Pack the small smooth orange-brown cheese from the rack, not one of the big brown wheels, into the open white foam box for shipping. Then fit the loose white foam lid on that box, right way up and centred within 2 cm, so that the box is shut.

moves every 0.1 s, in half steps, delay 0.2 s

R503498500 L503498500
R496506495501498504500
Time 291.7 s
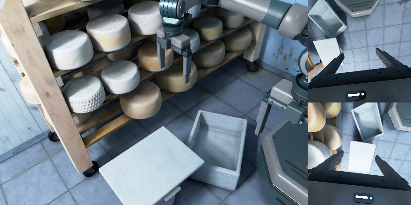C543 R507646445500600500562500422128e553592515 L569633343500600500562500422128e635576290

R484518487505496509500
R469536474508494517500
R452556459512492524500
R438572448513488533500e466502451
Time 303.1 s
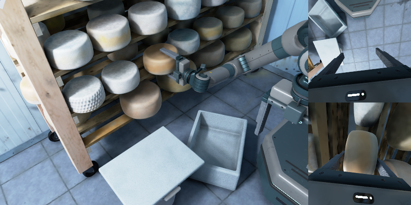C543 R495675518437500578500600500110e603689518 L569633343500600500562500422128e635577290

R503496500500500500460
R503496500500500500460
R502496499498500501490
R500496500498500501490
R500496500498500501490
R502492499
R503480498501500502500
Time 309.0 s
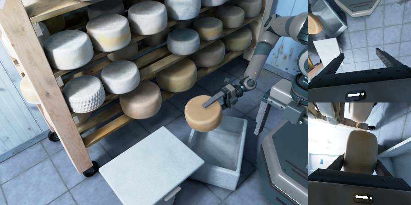C543 R546726467415527454522596515091e645654549 L569633343500600500562500422128e635577290

R539550482503462498500e379478499
R539548484503462498500e386486492
R537546486503462498500e401498485
R536544487503464500500e415506481
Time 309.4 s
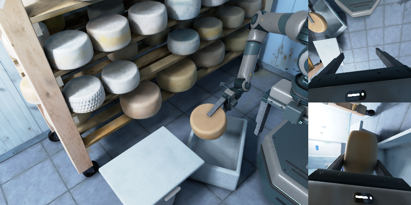C543 R553738464430533437522594524091e626648552 L569633343500600500562500422128e635577290

R530536489503470500500e435514480
R525526493501476502500e452516482
R519514495501482502500e468516485
R515504496498488501500e477514488
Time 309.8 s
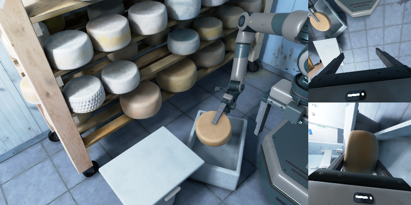C543 R559748461447538424520592533091e610647549 L569633343500600500562500422128e635577290

R509496498497494502500e490514490
Re497514493
hold
hold
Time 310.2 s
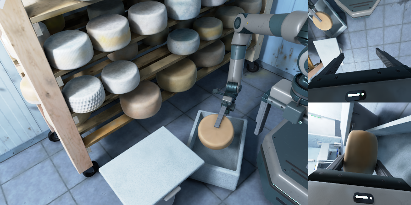C543 R562753460455541421518591537091e606648548 L569633343500600500562500422128e635577290

hold
R500496497495500504500
R498512494497500502500
R497530490498500501500e506550482
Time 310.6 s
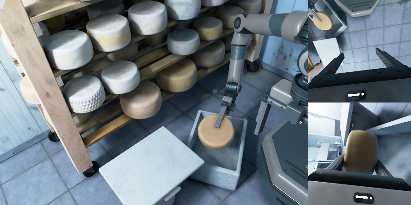C543 R562753460455541421518591537091e606648548 L569633343500600500562500422128e635577290

R494544487501500502500e508560478
R495556484503500500500e506568472
R495568484504500499500e504574466
R493574482505500496500e503576462
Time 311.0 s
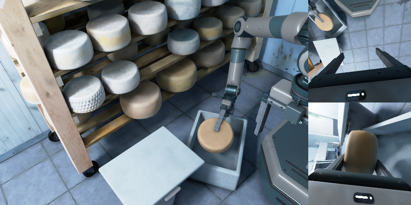C543 R561759459456543422519590539091e606653546 L569633343500600500562500422128e635577290

R493574482506502498500e500576459
R493568485504502499500e498570458
R494558487503502500500e497562461
R498546491500500500500e495552465
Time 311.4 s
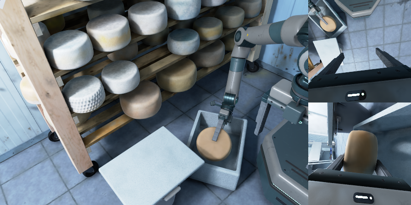C543 R560774455457549424522587544091e607665540 L569633343500600500562500422128e635577290

R499532496e498544471
R500520497497500502500e498536476
R500510500e499530480
R500500500e499520486
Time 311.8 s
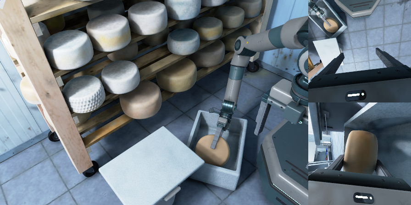C543 R559786453458553426523585547091e607673534 L569633343500600500562500422128e635577290

Re498514488
Re499510493
Re499510496
Re499510496
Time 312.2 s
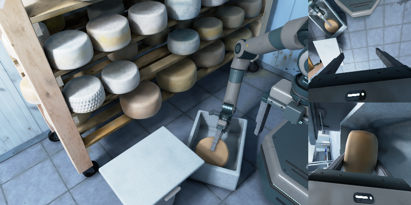C543 R559790453458553426523585548091e607676532 L569633343500600500562500422128e635576290

R501482502493500503500e499510498
R501482502490500503500e498512497
R499492498492500499537e499508496
hold
hold
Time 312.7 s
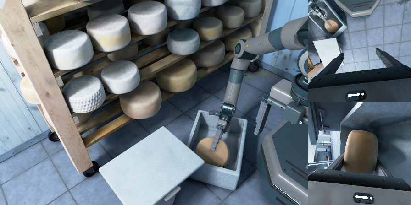C543 R559789453458552425524586546092e607676532 L569633343500600500562500422128e635577290

hold
hold
Re484494500
R501498502502500499500e472490497
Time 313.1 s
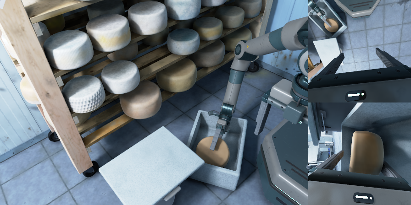C543 R559789452458549424523587543128e607678531 L569633343500600500562500422128e635577290

Re461488496
Re459488494
Re458486492
Re457486491
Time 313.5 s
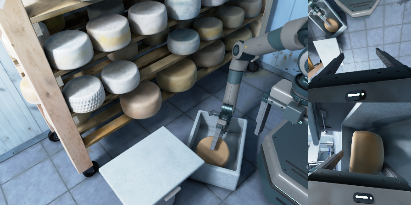C543 R559789453458549424523587543128e604677530 L569633343500600500562500422128e635577290

R500498500e458488490
R496508498506500495500e467494491
R495518497511500494500e478498492
R498522501514500492500
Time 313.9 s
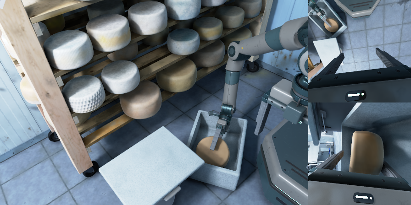C543 R559789453458549424523587543128e597675528 L569633343500600500562500422128e635577290

R506518513515500490500
R515514529518500491500
R521508539518500491500
R524506542520500489500
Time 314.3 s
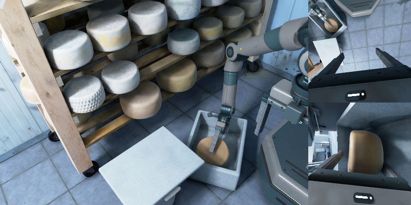C543 R559793453460555427526584548128e595675527 L569633343500600500562500422128e635577290

R521502539518500488500
R518500532517500489500
R516498526515500490500 L503498498
R511496520514500492500
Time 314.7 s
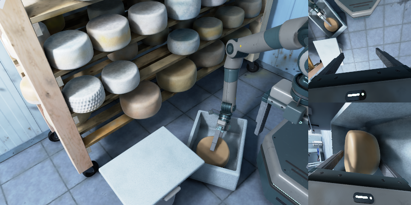C543 R562795459462563432530578555128e595672530 L569633343500600500562500422128e635577290

R509490518514500492500
R511482517512500493500 L503498500
R511466520512500493500
R510438522
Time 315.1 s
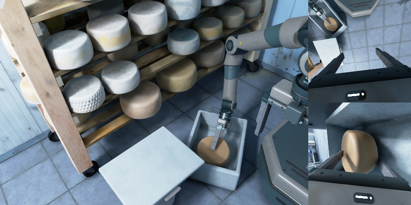C543 R564795463465569437533572561128e595669532 L569633343500600500562500422128e635577290

R512410524506500495500
R517384527
R516370523500500500500
R519368523493504503500
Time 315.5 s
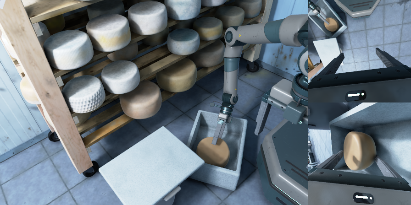C543 R565785466467573441535568564128e594659538 L569633343500600500562500422128e635577290

R518370519485508507500
R516394513475518510500
R513422507470526511500
R507448499469534512500
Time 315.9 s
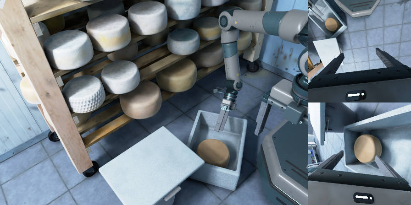C543 R568762470464570439536571560128e584638541 L569633343500600500562500422128e635577290

R497458493470538514500
R478466479477540516500
R463472466484542518500e570560513
R447478453489544519500
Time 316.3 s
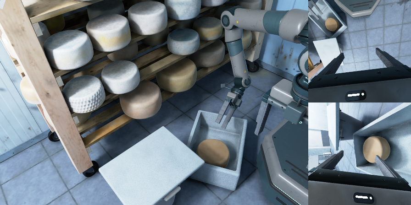C543 R568753470447556436540583539128e587637543 L569633343500600500562500422128e635577290

R438480445493544521500
R431482443496544521500
R430482441496544521500
R431484440495544519500e577622459
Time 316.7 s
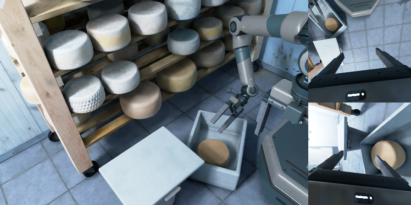C543 R559750461426545449538589524128e599649545 L569633343500600500562500422128e635577290

R433482441495544519500e575630443
R433482441497544518500e567632426
R434482443498544520500e553632409
R435482442498544520500e542628392
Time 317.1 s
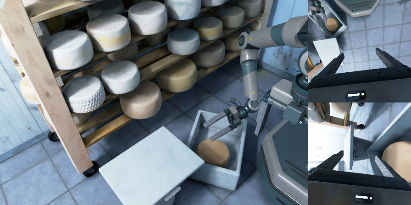C543 R547747451411534470532594512128e612669539 L569633343500600500562500422128e635577290

R437484443498544520500e532622380
R442484447497540518500e522608377
R450486453497536515500e513590385
R464488465497528512500e505564407
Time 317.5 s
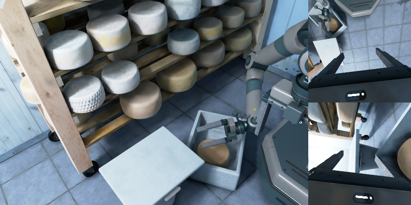C543 R535745441403523495523597503128e621691522 L569633343500600500562500422128e635577290

R474490474497520510500
hold
R494496492
R499496498
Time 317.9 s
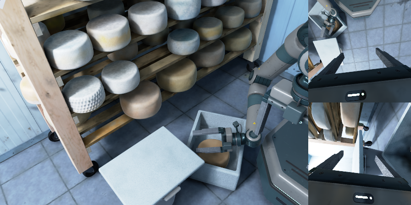C543 R529743435402516510516599498128e622704505 L569633343500600500562500422128e635577290

R500496500500500500500
hold
R498498501500500500460
R490502503501500504460
R477506503502500512460
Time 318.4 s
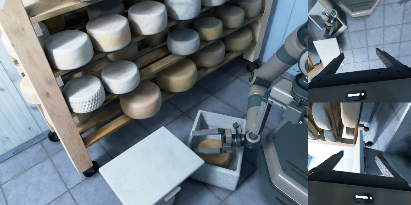C543 R529743435402516511515599498128e622705503 L569633343500600500562500422128e635577290

R461512506502500519461
R449516507503500523500
R443514509503500520500
R444510507501500514500
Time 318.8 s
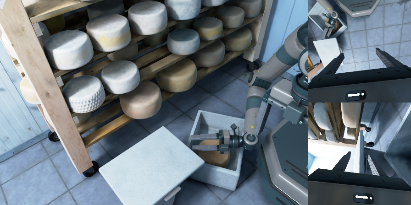C543 R525744435401510511510599499055e621706501 L569633343500600500562500422128e635577290

R451506506501500507500
R463504504
R477500503
hold
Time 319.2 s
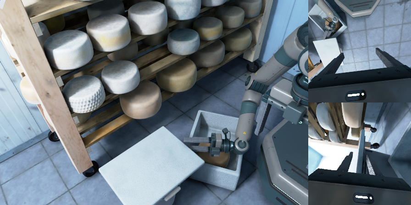C543 R515747436401500511500600500054e615707496 L569633343500600500562500422128e635577290

R498498501
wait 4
R500502500
hold
R500502500
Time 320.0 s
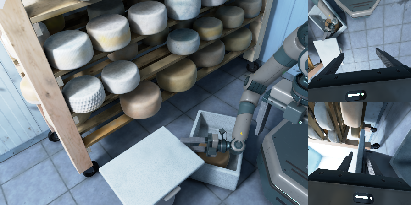C543 R512747437401500511500600500054e614707496 L569633343500600500562500422128e635577290

hold
hold
hold
R500498500500500500460
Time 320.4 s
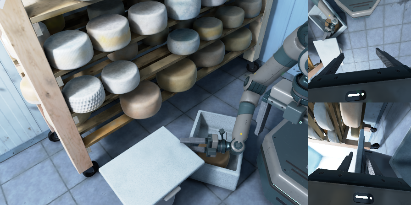C543 R512748437401500511500600500054e614707495 L569633343500600500562500422128e635577290

hold
hold
hold
R503490500
R503476500
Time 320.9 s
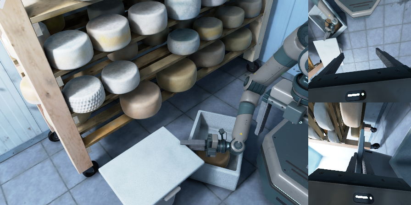C543 R512748437401500511500600500021e614707495 L569633343500600500562500422128e635577290

R500462500501500502490
R500454500
R500460500500500503500
hold
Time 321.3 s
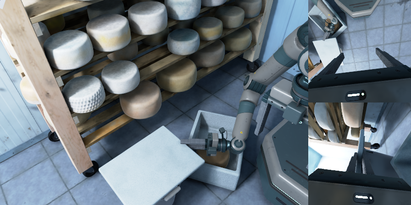C543 R512745437401501511501600500020e614706497 L569633343500600500562500422128e635577290

R500486500
hold
hold
hold
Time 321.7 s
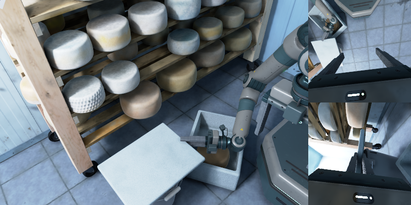C543 R512741437401500511500600501020e614705499 L569633343500600500562500422128e635577290

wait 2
R512496511498498501500
R526496526497496502500
R543496547497494502500e518472557
R558496563498492504500
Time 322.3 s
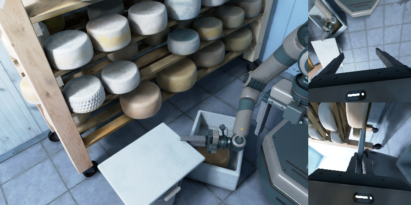C543 R513740438401500511500600500020e614705499 L569633343500600500562500422128e635577290

R571494579498490504500
R583496587498488504500
R587496592498488504500
R591498594498490504500e533434583
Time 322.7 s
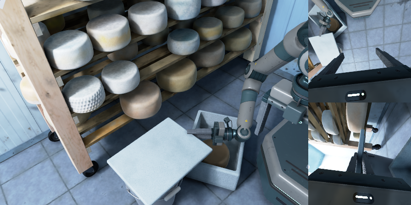C543 R523740449400499505499600499020e618699511 L569633343500600500562500422128e635577290

R591500591497490505500
R592504590497490505500
R594506589497490505500
R595506590497490505500
